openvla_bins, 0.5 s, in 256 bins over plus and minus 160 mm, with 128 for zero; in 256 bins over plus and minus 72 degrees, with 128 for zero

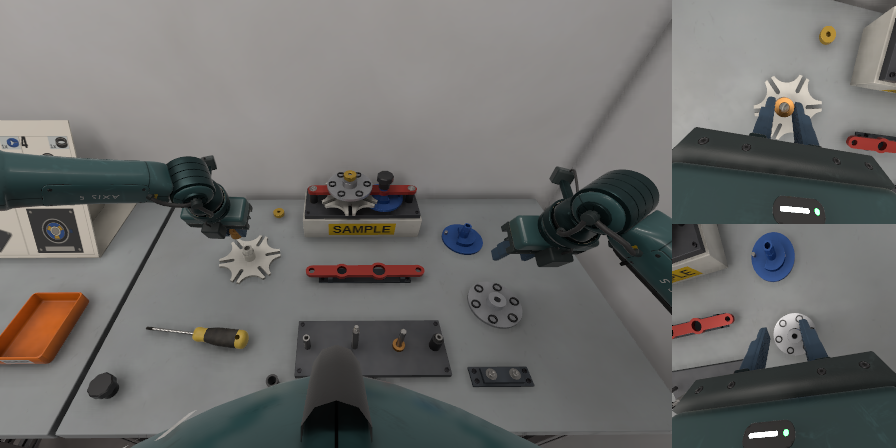R 317 53 549, -3 38 93, 100 1 2, 42. L -215 14 648, 1 36 93, 100 4 -3, 25. Base. Head 0 46. Camera 564, 0 -70 -72

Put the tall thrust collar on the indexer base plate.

175 118 154 123 150 148 99 200 162 73 128 146 147 1 128 128 128 128 128
